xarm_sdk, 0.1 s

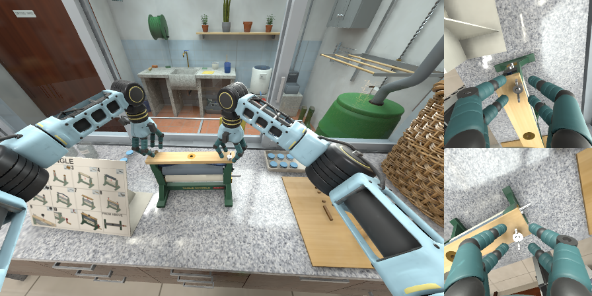R 551 -37 253, 1 0 -100, -46 -89 -1, 33, tips 19 -25 131, 19 24 131, -19 25 131, -19 -24 131. L 584 266 253, 0 -1 -100, 95 -31 0, 33, tips 19 23 131, 19 -26 131, -19 -24 131, -19 25 131. Base. Camera 141 0 632, 76 -1 -65, -2 -100 0
right.set_servo_cartesian([550.9, -36.7, 252.8, -179.7, -0.4, -27.5])
right.set_gripper_position(254)
right.move_thumb(18.5, -25.1, 130.6)
right.move_index(18.6, 24.5, 130.8)
right.move_middle(-18.6, 25.1, 130.8)
right.move_ring(-18.6, -24.2, 130.7)
left.set_servo_cartesian([583.7, 266.0, 252.9, 179.9, 0.6, 71.9])
left.set_gripper_position(252)
left.move_thumb(18.6, 23.2, 130.6)
left.move_index(18.6, -26.1, 130.9)
left.move_middle(-18.6, -24.2, 130.9)
left.move_ring(-18.6, 25.0, 130.7)
base.move(0.0, 0.0, 0.0)

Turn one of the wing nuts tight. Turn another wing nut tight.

right.set_servo_cartesian([550.9, -36.6, 252.9, -179.7, -0.4, -25.9])
right.set_gripper_position(250)
right.move_thumb(18.7, -24.2, 130.5)
right.move_index(18.6, 24.8, 130.7)
right.move_middle(-18.6, 25.1, 130.7)
right.move_ring(-18.6, -24.3, 130.6)
left.set_servo_cartesian([583.7, 266.1, 253.0, 180.0, 0.4, 73.4])
left.set_gripper_position(245)
left.move_thumb(18.6, 23.9, 130.9)
left.move_index(18.6, -24.8, 130.9)
left.move_middle(-18.6, -24.9, 130.8)
left.move_ring(-18.6, 24.3, 130.9)
base.move(-0.1, -0.1, 0.0)
